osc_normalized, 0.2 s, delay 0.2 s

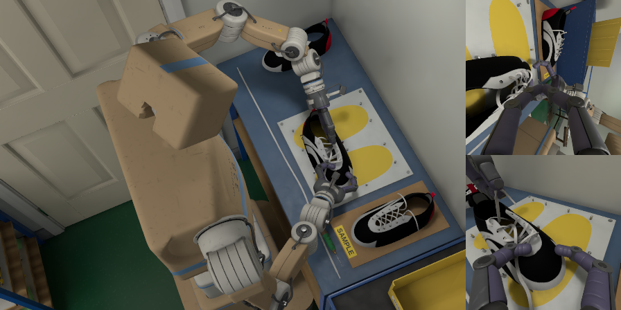R 421 -4 49, 66 59 -46, 61 -78 -13, 34, tips 0 -25 130, 0 25 131. L 419 64 134, -4 -85 -52, -2 -52 85, 0, tips 0 5 147, 0 -6 149. Base. Camera 51 -580 1660, 5 43 -90, 92 -37 -12

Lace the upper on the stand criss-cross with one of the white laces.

[0.001, -0.003, 0.000, 0.000, 0.000, 0.000, 0.45, 0.000, 0.000, 0.000, 0.000, 0.000, 0.000, 0.000, -0.006, 0.000, 0.000, 0.000, 0.000, 1.00, 0.000, 0.000, 0.000, 0.000, 0.000, 0.000, 0.000, 0.000, 0.000]
